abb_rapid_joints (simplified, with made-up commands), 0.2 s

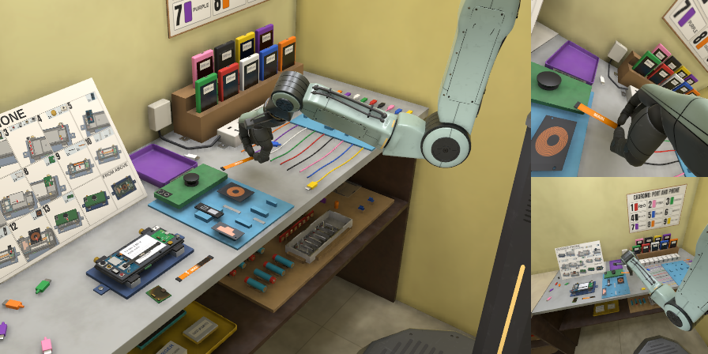R joints -22 -1 109 -29 -81 43, 545 91 54, 2 -4 -100, 91 -42 3, 0, tips 22 42 129, 24 68 131, 8 53 76, -14 51 68. Torso joints 682. Camera -282 1248 874, 48 -70 -52, -82 -57 1
MoveAbsJ [-21.6,-0.9,109.1,-28.6,-81.3,43.5], v10, fine, tool0;
g_MoveTo 0.0;
Set_thumb [22.2,42.3,129.1];
Set_index [24.4,68.1,131.1];
Set_middle [8.4,53.5,76.4];
Set_ring [-13.5,50.8,67.9];
Set_torso [681.7];

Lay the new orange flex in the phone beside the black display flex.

MoveAbsJ [-28.1,1.8,106.2,-29.7,-83.4,47.2], v300, fine, tool0;
Set_thumb [23.1,49.2,125.6];
Set_index [25.4,62.5,127.8];
Set_middle [8.4,53.6,76.4];
Set_ring [-13.5,50.8,67.8];
